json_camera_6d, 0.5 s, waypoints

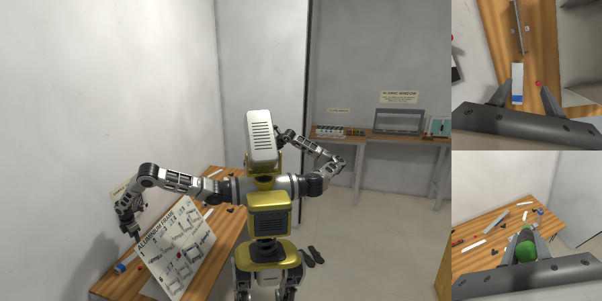R 258 -19 1683, -46 30 83, 71 -44 55, 28. L -461 447 1370, 11 87 49, 72 27 -64, 59. Base. Camera 1061, -6 -92 -39
{"right": {"position": [0.258, -0.019, 1.683], "rotation": [-0.534, -0.845, 0.015, 0.710, -0.439, 0.551], "gripper": 0.028}, "left": {"position": [-0.461, 0.447, 1.370], "rotation": [0.687, -0.421, 0.592, 0.718, 0.272, -0.641], "gripper": 0.059}, "base": [0.000, 0.000, 0.000]}

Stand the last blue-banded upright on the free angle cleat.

{"right": {"position": [0.258, -0.019, 1.682], "rotation": [-0.533, -0.846, 0.014, 0.710, -0.439, 0.550], "gripper": 0.000}, "left": {"position": [-0.512, 0.529, 1.365], "rotation": [0.548, -0.438, 0.712, 0.829, 0.170, -0.533], "gripper": 0.059}, "base": [0.000, 0.000, 0.000]}
